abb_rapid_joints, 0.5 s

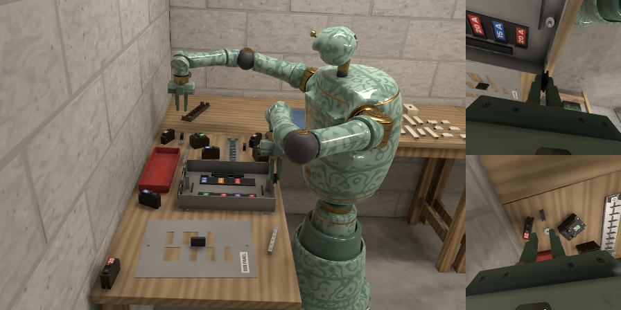R joints 112 44 -108 55 -110 106 -100, 605 -416 1014, 1 1 -100, -97 24 -1, 24. L joints 103 29 -96 132 139 -133 49, 343 150 977, 8 34 -94, -98 21 0, 11. Torso joints 299. Base. Camera 748 1231 1661, -20 -86 -47, -98 21 4
T_ROB_R: MoveAbsJ [111.9,43.6,-108.3,55.0,-110.3,106.1,-100.2], vmax, fine, tool0;
T_ROB_R: g_MoveTo 23.7;
T_ROB_L: MoveAbsJ [103.2,28.8,-95.7,131.5,139.5,-133.1,49.3], vmax, fine, tool0;
T_ROB_L: g_MoveTo 10.7;
Set_torso [299.5];
Set_base [0.0,0.0,0.0];

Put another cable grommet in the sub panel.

T_ROB_R: MoveAbsJ [111.9,43.7,-108.3,55.0,-110.3,106.1,-100.2], vmax, fine, tool0;
T_ROB_L: MoveAbsJ [102.6,29.0,-95.8,131.6,138.9,-133.1,49.2], vmax, fine, tool0;
T_ROB_L: g_MoveTo 0.0;
Set_base [-3.1,-9.2,0.4];
